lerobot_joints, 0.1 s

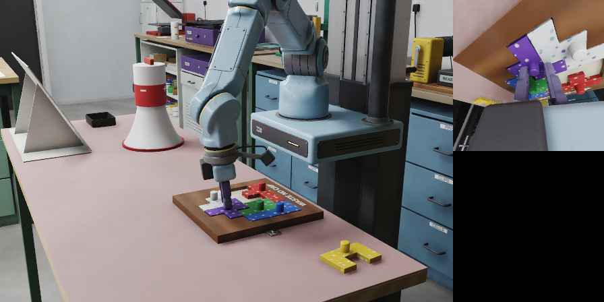R joints -40 57 -4 84 0 50 33, 509 373 39, -10 4 -99, -31 -95 -1, 24. Torso joints 497. Base. Camera 963 1261 446, -43 -85 -29, -89 46 -1
{"j1.pos": -40.1, "j2.pos": 57.0, "j3.pos": -3.7, "j4.pos": 84.1, "j5.pos": -0.5, "j6.pos": 50.1, "j7.pos": 33.1, "grip.pos": 33, "t1.pos": 497.2, "forward.pos": 0.0, "left.pos": 0.0, "turn_left.pos": 0.0}

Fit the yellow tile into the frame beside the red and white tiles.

{"j1.pos": -40.5, "j2.pos": 55.5, "j3.pos": -4.0, "j4.pos": 84.0, "j5.pos": -1.1, "j6.pos": 52.0, "j7.pos": 33.0, "grip.pos": 33, "t1.pos": 497.2, "forward.pos": 0.0, "left.pos": -0.1, "turn_left.pos": 0.0}
